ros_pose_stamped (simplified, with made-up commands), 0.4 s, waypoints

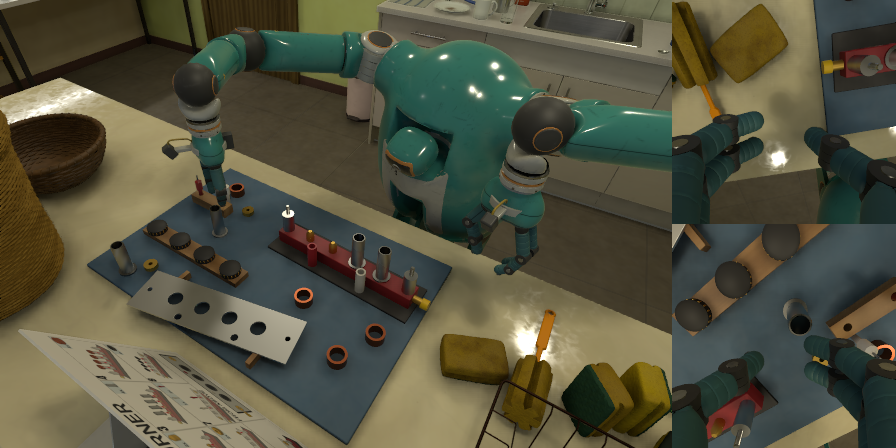R 547 -179 136, -1 0 -100, -31 -95 0, 31, tips 0 -25 145, 12 24 147, -12 24 146. L 319 314 190, 0 0 -100, 3 -100 0, 32, tips 0 25 145, 12 -24 147, -12 -24 147. Base. Camera 833 493 683, -50 -54 -67, -75 66 2
right_pose: {position: {x: 0.5467, y: -0.1789, z: 0.1360}, orientation: {x: 0.987, y: -0.159, z: -0.004, w: 0.001}}
right_gripper: {position: 0.0312}
right_thumb: {thumb_x: 0.0000, thumb_y: -0.0246, thumb_z: 0.1451}
right_index: {index_x: 0.0115, index_y: 0.0237, index_z: 0.1468}
right_middle: {middle_x: -0.0115, middle_y: 0.0238, middle_z: 0.1465}
left_pose: {position: {x: 0.3193, y: 0.3141, z: 0.1903}, orientation: {x: 1.000, y: 0.016, z: 0.001, w: 0.000}}
left_gripper: {position: 0.0317}
left_thumb: {thumb_x: 0.0000, thumb_y: 0.0249, thumb_z: 0.1454}
left_index: {index_x: 0.0115, index_y: -0.0239, index_z: 0.1467}
left_middle: {middle_x: -0.0115, middle_y: -0.0240, middle_z: 0.1466}
base: {forward: 0.0000, left: 0.0000, turn_left: 0.000}

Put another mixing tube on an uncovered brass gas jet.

right_pose: {position: {x: 0.5555, y: -0.1970, z: 0.1182}, orientation: {x: 0.987, y: -0.159, z: -0.002, w: 0.002}}
right_gripper: {position: 0.0314}
right_thumb: {thumb_x: 0.0000, thumb_y: -0.0238, thumb_z: 0.1451}
right_index: {index_x: 0.0115, index_y: 0.0243, index_z: 0.1467}
right_middle: {middle_x: -0.0115, middle_y: 0.0231, middle_z: 0.1464}
left_pose: {position: {x: 0.3193, y: 0.3144, z: 0.1904}, orientation: {x: 1.000, y: 0.016, z: 0.001, w: 0.000}}
left_gripper: {position: 0.0322}
left_thumb: {thumb_x: 0.0000, thumb_y: 0.0250, thumb_z: 0.1454}
left_index: {index_x: 0.0115, index_y: -0.0243, index_z: 0.1466}
left_middle: {middle_x: -0.0115, middle_y: -0.0238, middle_z: 0.1465}
base: {forward: -0.0002, left: 0.0000, turn_left: 0.000}
